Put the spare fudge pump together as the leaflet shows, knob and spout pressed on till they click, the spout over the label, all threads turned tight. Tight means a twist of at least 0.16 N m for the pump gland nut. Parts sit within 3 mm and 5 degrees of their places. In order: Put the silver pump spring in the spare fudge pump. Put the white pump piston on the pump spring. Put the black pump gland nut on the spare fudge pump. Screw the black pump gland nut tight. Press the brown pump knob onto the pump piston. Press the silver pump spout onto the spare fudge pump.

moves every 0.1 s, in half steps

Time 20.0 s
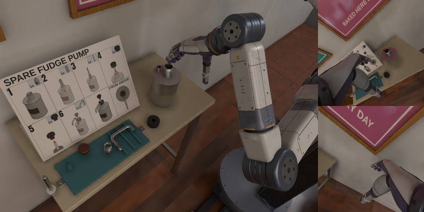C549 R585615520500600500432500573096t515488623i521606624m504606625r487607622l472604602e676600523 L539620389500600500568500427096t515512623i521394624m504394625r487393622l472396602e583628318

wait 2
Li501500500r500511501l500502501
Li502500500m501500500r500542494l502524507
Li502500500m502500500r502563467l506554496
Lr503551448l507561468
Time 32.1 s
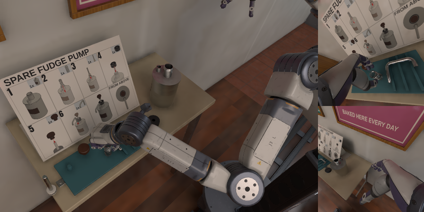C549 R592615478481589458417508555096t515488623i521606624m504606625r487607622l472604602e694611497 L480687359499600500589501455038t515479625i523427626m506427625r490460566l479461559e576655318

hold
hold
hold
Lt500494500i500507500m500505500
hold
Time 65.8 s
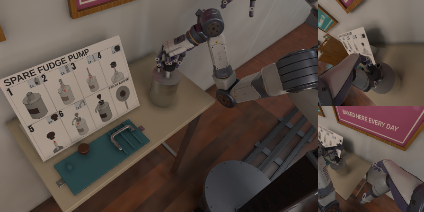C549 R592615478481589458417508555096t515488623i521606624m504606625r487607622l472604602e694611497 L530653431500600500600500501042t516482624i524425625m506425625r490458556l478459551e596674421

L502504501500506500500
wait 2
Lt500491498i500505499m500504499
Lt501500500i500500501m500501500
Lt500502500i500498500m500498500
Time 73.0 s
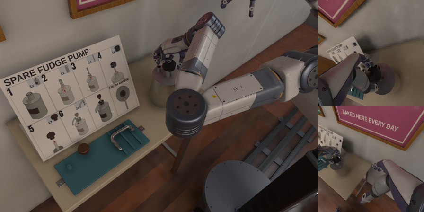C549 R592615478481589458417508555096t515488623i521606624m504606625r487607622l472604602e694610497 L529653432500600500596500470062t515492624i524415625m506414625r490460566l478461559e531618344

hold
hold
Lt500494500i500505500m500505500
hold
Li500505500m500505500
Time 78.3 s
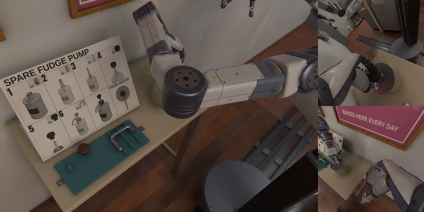C549 R592615478481589458417508555096t515488623i521606624m504606625r487607622l472604602e694611497 L530654432499600500409500459053t515487624i524419625m507420625r490460566l478461559e528606350

L500500500500392500500
L499500502500392500500e554606444
L500498500500392500500
L500498500500392500500
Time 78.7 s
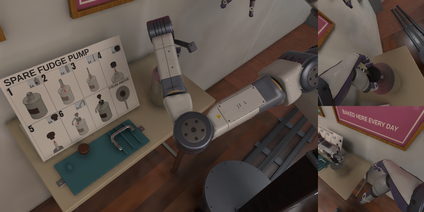C549 R592615478481588458417508555096t515488623i521606624m504606625r487607622l472604602e694610497 L530654432499600500454500411053t515487624i524419625m507420625r490460566l478461559e538630338

L500500500501392498500
L499500502501392498500
L499500502500392500500
L500500500500394500500
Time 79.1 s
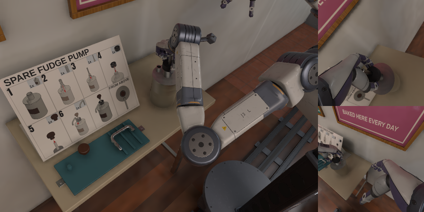C549 R592615478481589458417508555096t515488623i521606624m504606625r487607622l472604602e694611497 L530654432500600500538500408053t515487624i524419625m507420625r490460566l478461559e544636333

L500500500500392500500e471468518
L497500500500394500500
L499500502498394499500
L498500499497410500500
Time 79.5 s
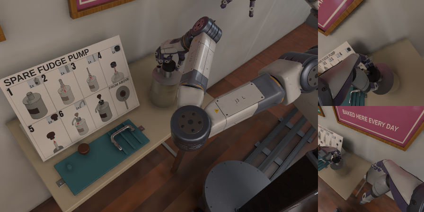C549 R592615478481589458417508555096t515488623i521606624m504606625r487607622l472604602e694611497 L530653432501600501591500458053t515487624i524419625m507420625r490460566l478461559e536627339

L497498498496450502500
hold
L500500497500498500500
hold
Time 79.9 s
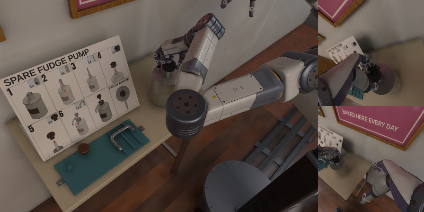C549 R592615478481589458417508555096t515488623i521606624m504606625r487607622l472604602e694611497 L529653432500600501596501471053t515487624i524419625m507420625r490460566l478461559e531619344

hold
Lt500496500i499504500m500503500
Lt500495500i499505500m500505500
Lt500495500i500505500
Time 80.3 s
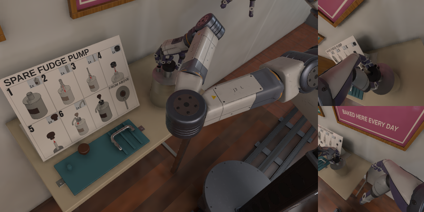C549 R592615478481589458417508555096t515488623i521606624m504606625r487607622l472604602e694611497 L529653432500600501596500471047t515485624i523423626m507423625r490460566l478461559e532619344

Lt500501500i500505500m500505500
Lt499500500i500501500m499500500
Lt500493499i500503499m500502499r500500499
Lt501485498i499505499m500505499r500500497l501500497
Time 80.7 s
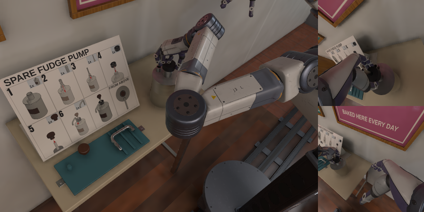C549 R592615478481589458417508555096t515488623i521606624m504606625r487607622l472604602e694611497 L529653432500600501596500471045t515485624i524425625m506425625r490460566l478461559e531619344

Lt501481497i499508499m500508498
Li499508499r500500497
L499502502498500499500t501482497i499510499m499509498r500500497l501500498
L499506502498502499500l500500498e499488502
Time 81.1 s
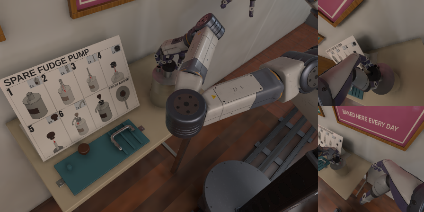C549 R592615478481589458417508555096t515488623i521606624m504606625r487607622l472604602e694611497 L529653432500600500596500471043t515483624i524426626m506426625r490460562l479461556e531619344

L500506503498532499500m500508498r500500497l500500498e518526474
L502506501498572499500i499508498r500500497l500500498
L500506500500598497500e561586438
L500506500501606498500r500499498l500499498
